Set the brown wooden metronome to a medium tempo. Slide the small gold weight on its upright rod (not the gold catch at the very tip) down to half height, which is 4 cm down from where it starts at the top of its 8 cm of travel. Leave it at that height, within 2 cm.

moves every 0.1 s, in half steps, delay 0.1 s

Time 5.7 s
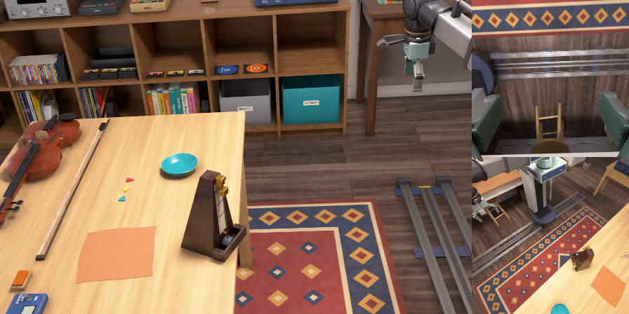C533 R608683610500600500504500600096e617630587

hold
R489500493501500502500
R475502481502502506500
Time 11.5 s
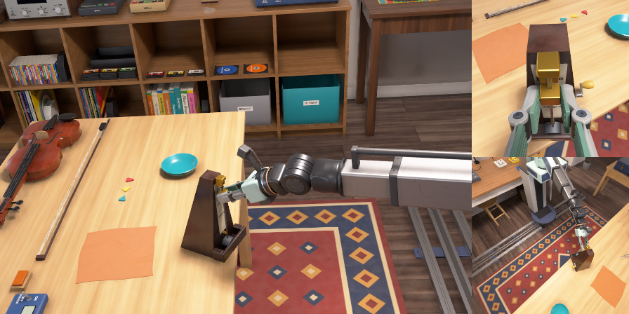C533 R475711527424550541547500588021e541679494

R500538500
R500532500
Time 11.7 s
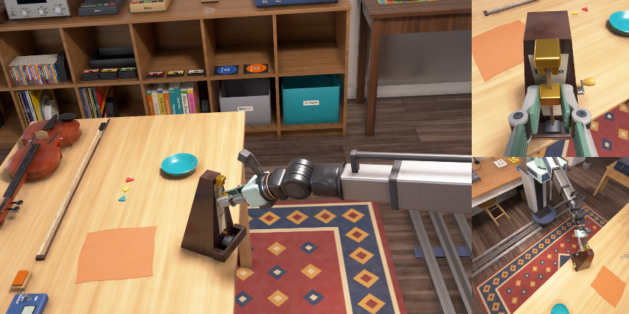C533 R475714527424550541547500588021e541682494

R500524500
hold
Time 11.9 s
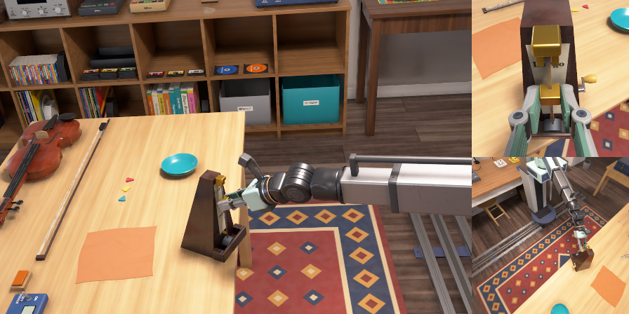C533 R475716527424550541547500588021e541684494

R500508500
hold
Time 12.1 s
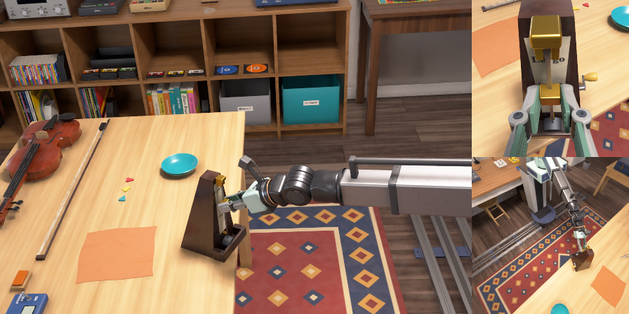C533 R475717527424550541547500588021e541685494

hold
hold
R500500500499500498524
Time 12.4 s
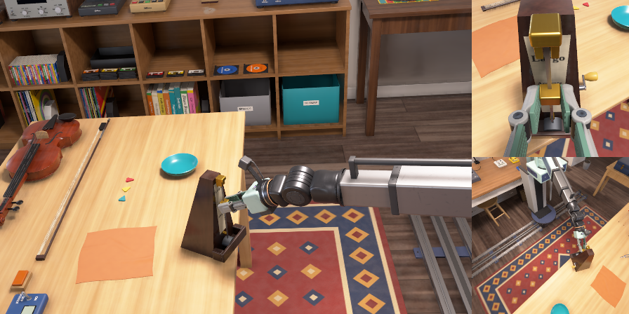C533 R475717527424550541547500588021e541685494

hold
hold
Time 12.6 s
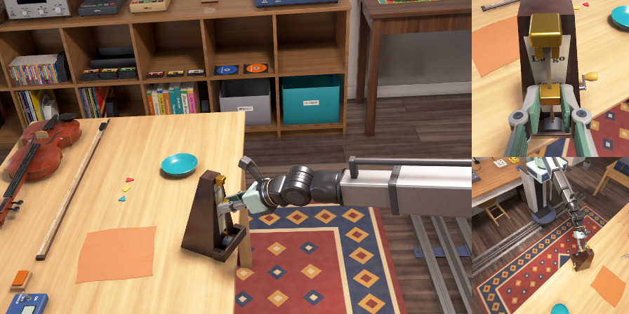C533 R475717527424550541547500588029e541685494

hold
R502500499
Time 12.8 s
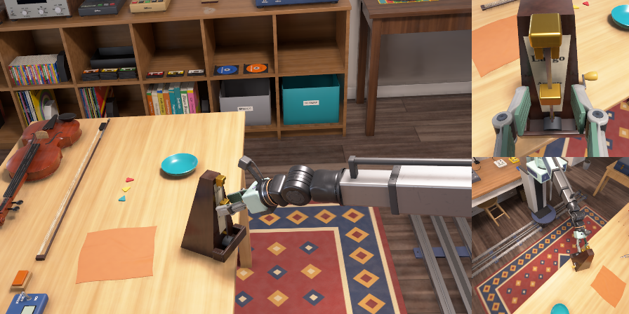C533 R475717527424550541547500588045e541684494

R509500495
R521500487
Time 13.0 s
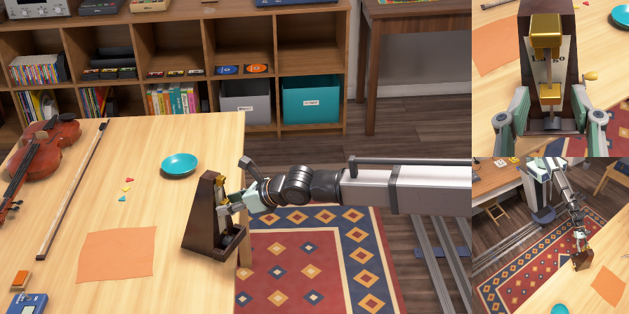C533 R475717527424550541547500588045e542684494

R543496476
R562492465
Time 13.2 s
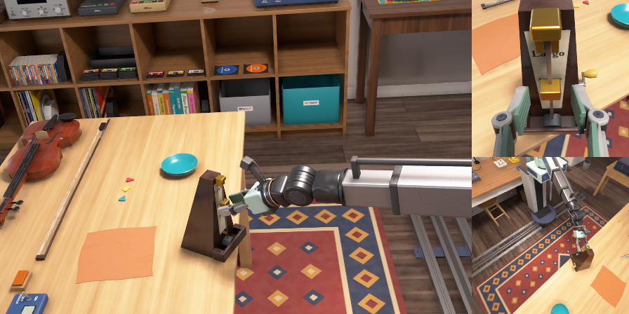C533 R478717525424550541547500588045e544684493

R582486455
R591480450
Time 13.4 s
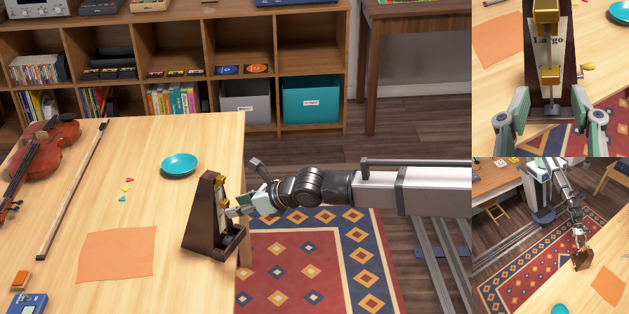C533 R484716522424550541547500588045e550683489

R588476453
R577474458
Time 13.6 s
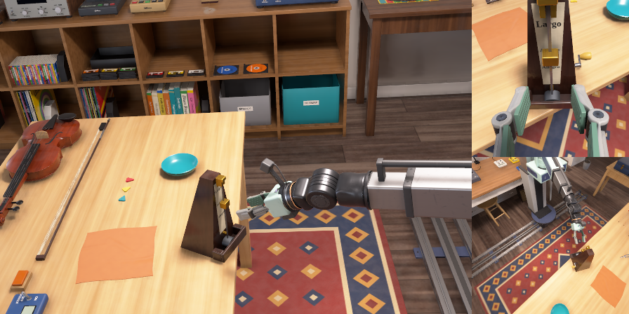C533 R492714518424550541547500588045e558682485

R557478469
R541484478
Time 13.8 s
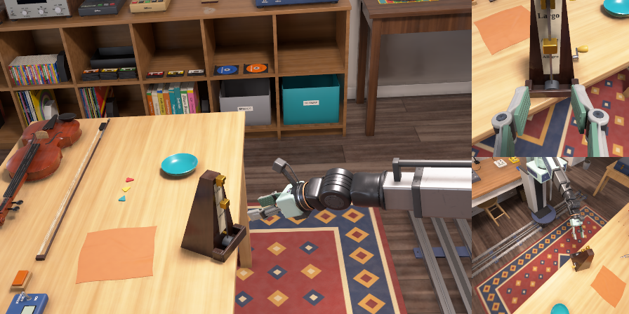C533 R497712515424550541547500588045e564680482

R524490488
R511496494
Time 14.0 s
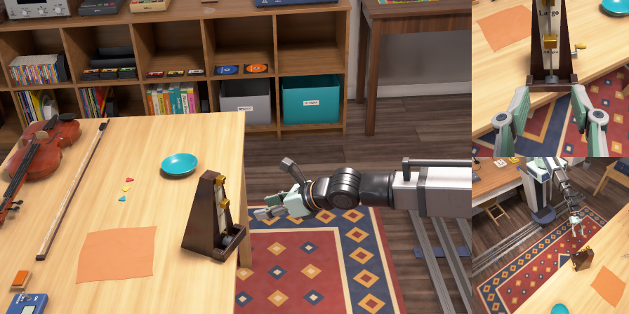C533 R500711513424550541547500588045e566679481

hold
hold
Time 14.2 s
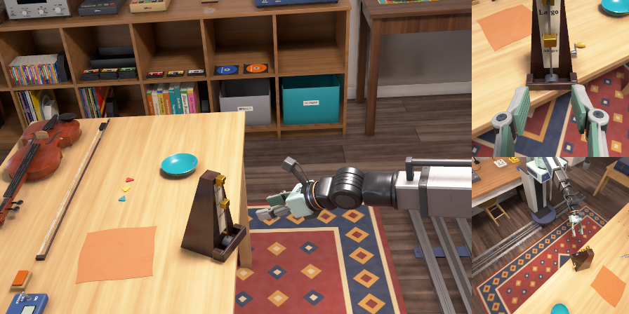C533 R500711513424550541547500588045e567678481

hold
hold
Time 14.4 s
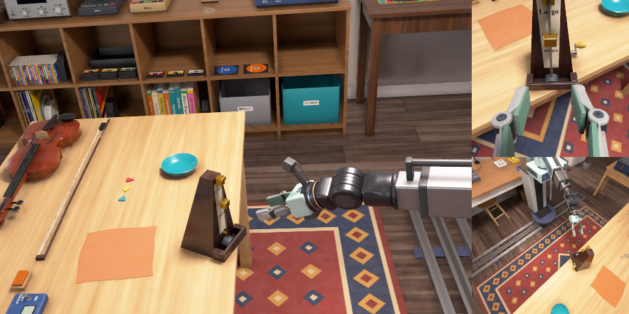C533 R500711513424550541547500588045e567678481

hold
hold
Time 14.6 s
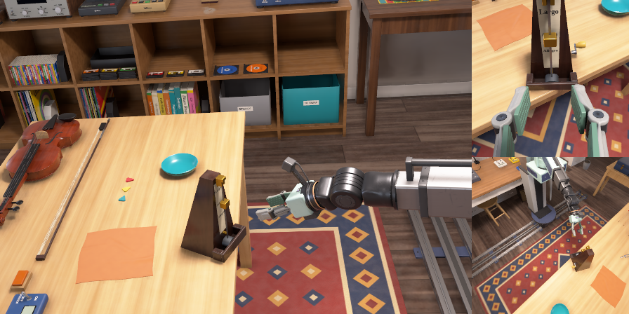C533 R500711513424550541547500588045e567678481

hold
hold
